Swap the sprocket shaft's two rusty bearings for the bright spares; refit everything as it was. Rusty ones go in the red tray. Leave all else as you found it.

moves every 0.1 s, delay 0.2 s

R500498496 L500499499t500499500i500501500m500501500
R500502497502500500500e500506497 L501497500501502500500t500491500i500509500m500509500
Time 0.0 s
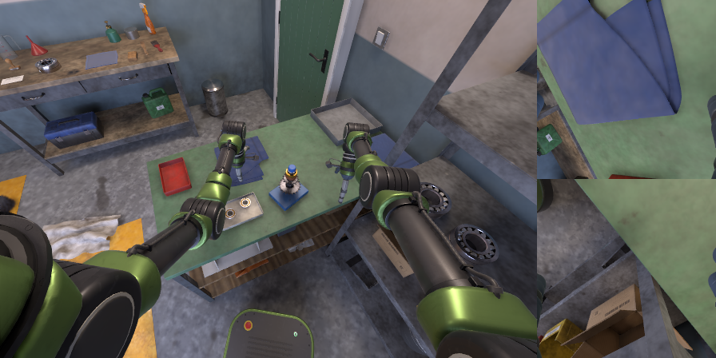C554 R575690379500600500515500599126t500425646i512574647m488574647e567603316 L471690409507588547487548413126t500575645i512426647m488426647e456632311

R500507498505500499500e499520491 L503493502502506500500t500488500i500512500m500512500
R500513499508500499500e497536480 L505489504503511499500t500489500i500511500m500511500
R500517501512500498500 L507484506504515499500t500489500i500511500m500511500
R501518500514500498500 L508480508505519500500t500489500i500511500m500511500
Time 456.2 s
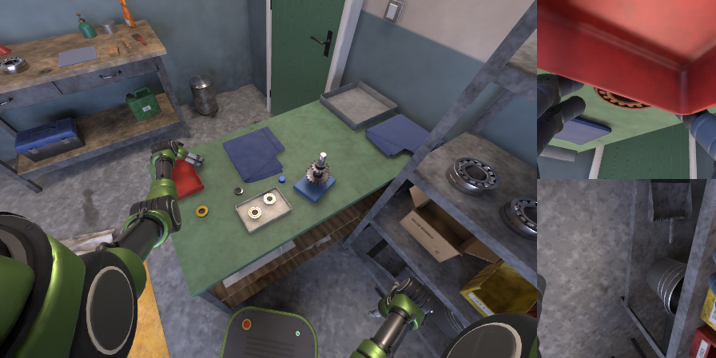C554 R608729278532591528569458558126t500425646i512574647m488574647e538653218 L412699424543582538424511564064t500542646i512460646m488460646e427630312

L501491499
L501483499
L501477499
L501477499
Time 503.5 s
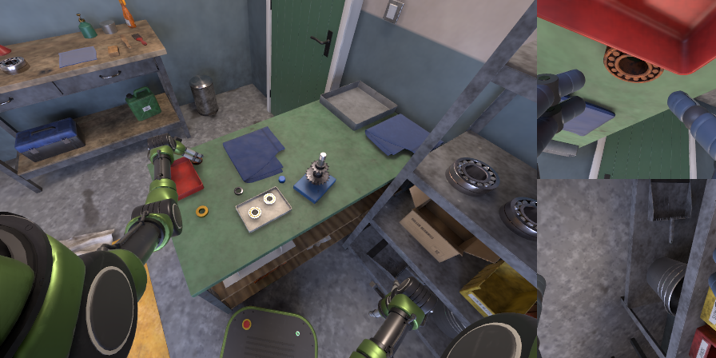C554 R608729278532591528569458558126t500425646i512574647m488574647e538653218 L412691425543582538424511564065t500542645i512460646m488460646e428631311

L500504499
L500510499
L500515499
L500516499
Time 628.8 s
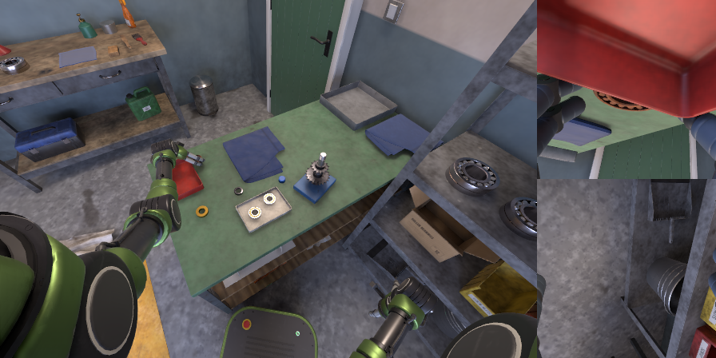C554 R608729278532591528569458558126t500425646i512574647m488574647e538653218 L412698425543582538424511564065t500542645i512460646m488460646e427630312

L501485498
hold
hold
hold
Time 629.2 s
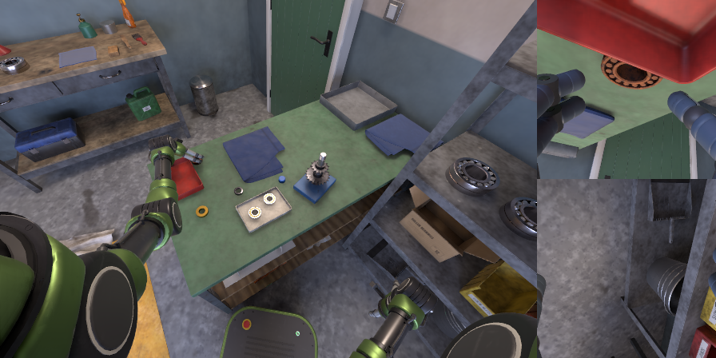C554 R608729278532591528569458558126t500425646i512574647m488574647e538653218 L413692425543582538424511564065t500542645i512460646m488460646e428631311

hold
L500504499
L499509499
L499514499
L500514499
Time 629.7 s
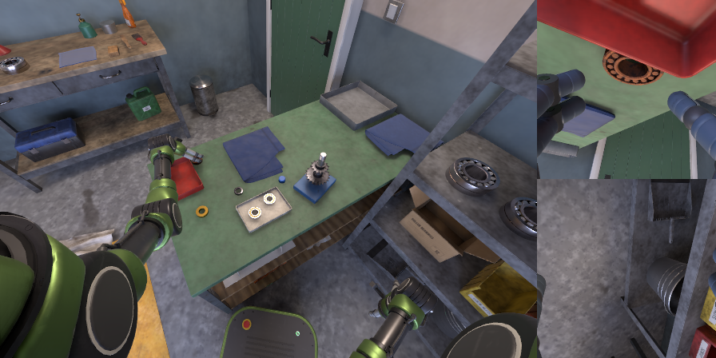C554 R608729278532591528569458558126t500425646i512574647m488574647e538653218 L413693425543582538424511564065t500542645i512460646m488460646e427631311

L501513498
L501510498
hold
L500502499
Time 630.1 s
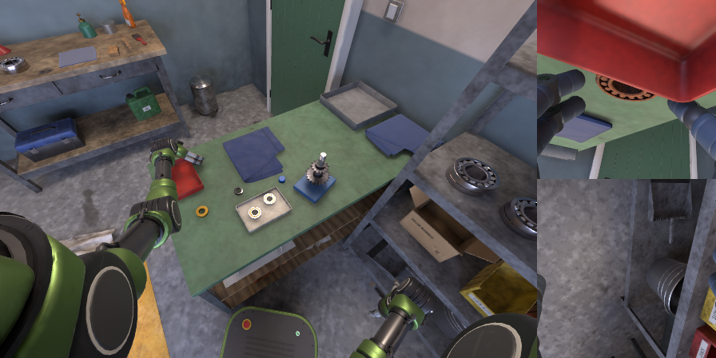C554 R608729278532591528569458558126t500425646i512574647m488574647e538653217 L412698425543582538424511564065t500542645i512460646m488460646e427630312

L500500499
hold
hold
L500492499
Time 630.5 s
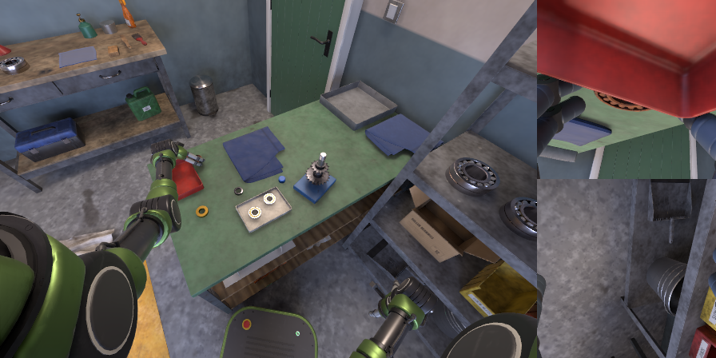C554 R608729278532591528569458558126t500425646i512574647m488574647e538653218 L412699425543582538424511564065t500542645i512460646m488460646e427629312

L501485499
L501479499
L501480498
L501485498
hold
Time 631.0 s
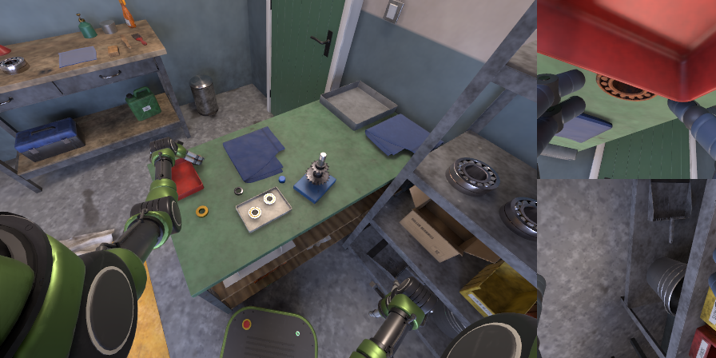C554 R608729278532591528569458558126t500425646i512574647m488574647e538653218 L412694425543582538424511564065t500542645i512460646m488460646e427631311

hold
hold
hold
L500504500
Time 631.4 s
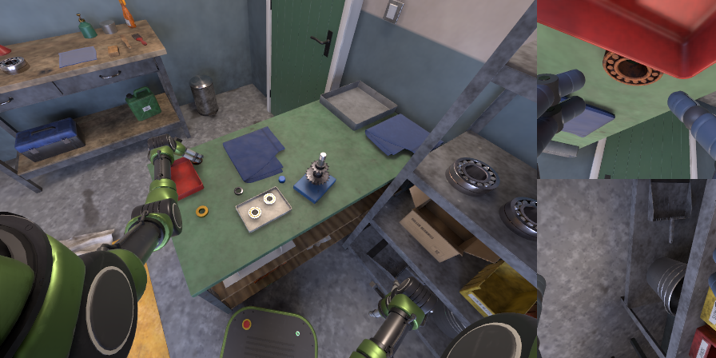C554 R608729278532591528569458558126t500425646i512574647m488574647e538653218 L412692424543582538424511564065t500542645i512460646m488460646e428631310

L500510500
L500514499
L500514499
L501513499
L501510499
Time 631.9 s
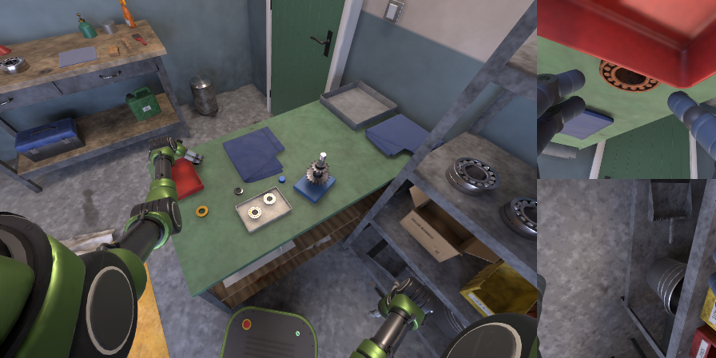C554 R608729278532591528569458558126t500425646i512574647m488574647e538653218 L412695425543582538424511564065t500542645i512460646m488460646e427630312

L501506499501501500500
hold
hold
hold
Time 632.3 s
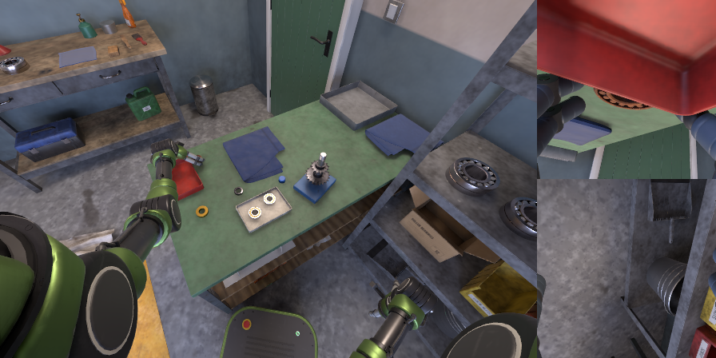C554 R608729278532591528569458558126t500425646i512574647m488574647e538653218 L413699425544582538424511564065t500542645i512460646m488460646e427629312

hold
L500492498
L500485498
L500479498
L501480498
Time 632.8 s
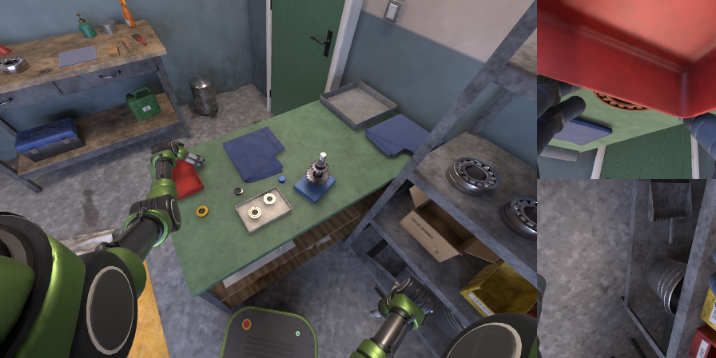C554 R608729278532591528569458558126t500425646i512574647m488574647e538653217 L412698425544582538424511565065t500542645i512460646m488460646e427630312

L501485499
hold
hold
hold
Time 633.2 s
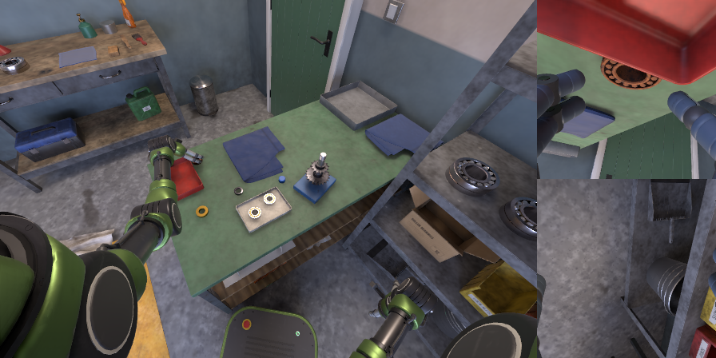C554 R608729278532591528569458558126t500425646i512574647m488574647e538653218 L412692425544582538424511564065t500542645i512460646m488460646e427631311

hold
L500504499
L500510499500499500500
L500514499
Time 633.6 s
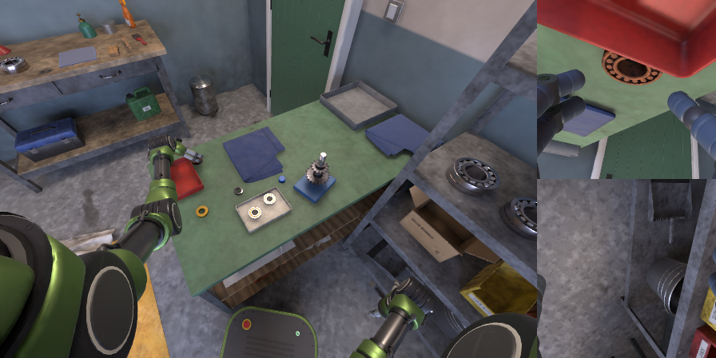C554 R608729278532591528569458558126t500425646i512574647m488574647e538653218 L412693425544582538424511565065t500542645i512460646m488460646e427631311

L500514498
L501512499
L501510498
L501506499
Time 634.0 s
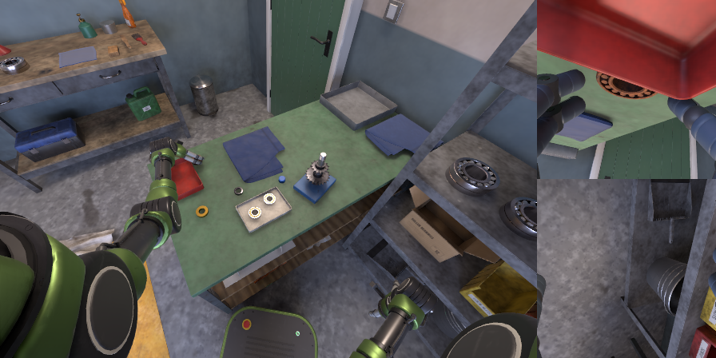C554 R608729278532591528569458558126t500425646i512574647m488574647e538653218 L412697425543582538424511564065t500542645i512460646m488460646e427630312

hold
L500500499
hold
hold
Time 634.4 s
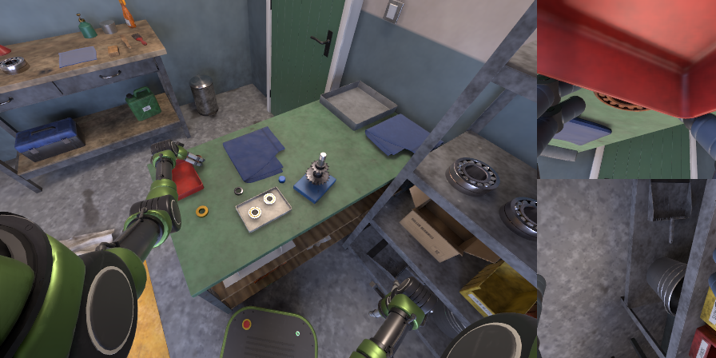C554 R608729278532591528569458558126t500425646i512574647m488574647e538653218 L412699425543582538424511564065t500542645i512460646m488460646e427630312

L500492499
L500485499
L501479499
L501480498
L501485498
hold
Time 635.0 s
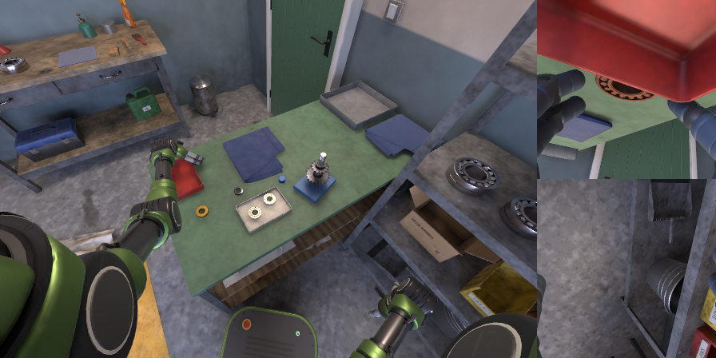C554 R608729278532591528569458558126t500425646i512574647m488574647e538653217 L412695425543582538424511564065t500542645i512460646m488460646e427631311

hold
hold
hold
L500504499
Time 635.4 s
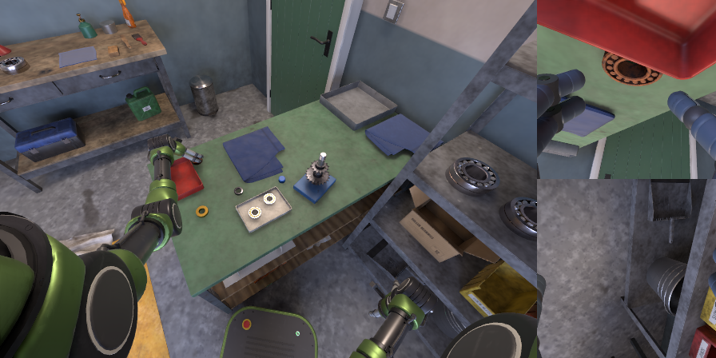C554 R608729278532591528569458558126t500425646i512574647m488574647e538653218 L412692425543582538424511564065t500542645i512460646m488460646e428631310

L500509499
L501513499
L501514499
L501512499
L500510499
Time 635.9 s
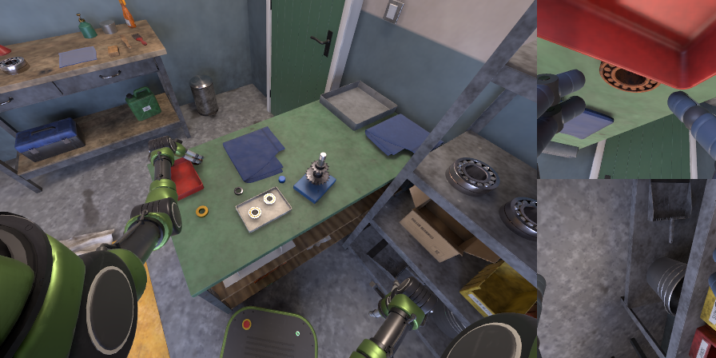C554 R608729278532591528569458558126t500425646i512574647m488574647e538653218 L412695425543582538424511564065t500542645i512460646m488460646e427630311

L500506498
L500503498
hold
hold
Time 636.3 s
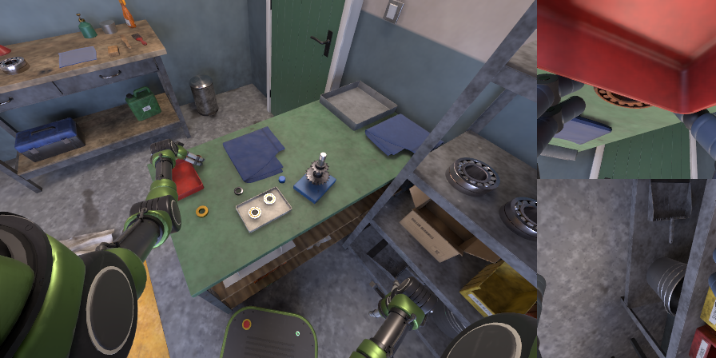C554 R608729278532591528569458558126t500425646i512574647m488574647e538653218 L412699425543582538424511564065t500542645i512460646m488460646e427630312

hold
L501492499
L501485499
L501479499
L501479499
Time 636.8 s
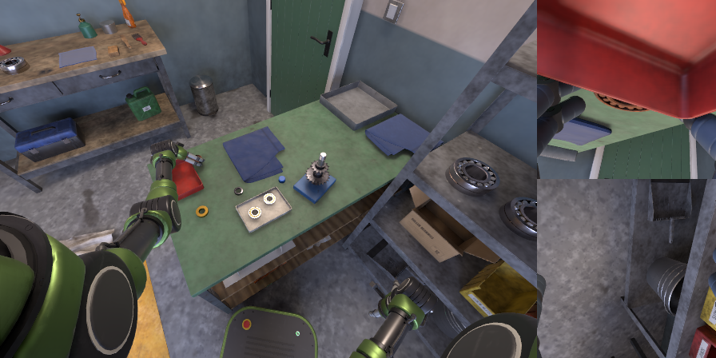C554 R608729278532591528569458558126t500425646i512574647m488574647e538653217 L412697425543582538424511564065t500542645i512460646m488460646e427630311

L500485499
hold
hold
hold
